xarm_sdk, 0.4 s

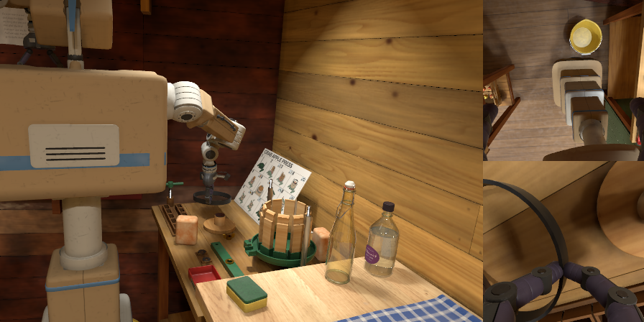R 450 -487 879, 18 -9 -98, -87 45 -20, 0, tips 0 -7 145, 0 6 145. L 390 123 1371, 0 0 -100, 0 -100 0, 126, tips 0 75 146, 0 -74 147. Base. Camera -1060 -61 1476, 91 -34 -25, -33 -94 6
right.set_servo_cartesian([450.2, -487.2, 879.0, -168.5, 0.4, -117.4])
right.set_gripper_position(0)
right.move_thumb(0.0, -7.1, 145.3)
right.move_index(0.0, 6.0, 145.4)
left.set_servo_cartesian([390.1, 123.2, 1371.3, -179.9, 0.1, 0.0])
left.set_gripper_position(850)
left.move_thumb(0.0, 74.6, 146.0)
left.move_index(0.0, -74.1, 146.5)
base.move(0.0, 0.0, 0.0)

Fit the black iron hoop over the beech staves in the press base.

right.set_servo_cartesian([451.2, -487.3, 883.3, -168.3, 0.5, -117.4])
right.set_gripper_position(1)
right.move_thumb(0.0, 27.5, 119.1)
right.move_index(0.0, -38.6, 105.0)
left.set_servo_cartesian([390.3, 123.2, 1371.3, -179.8, 0.1, 0.0])
base.move(-0.1, -0.1, 0.0)
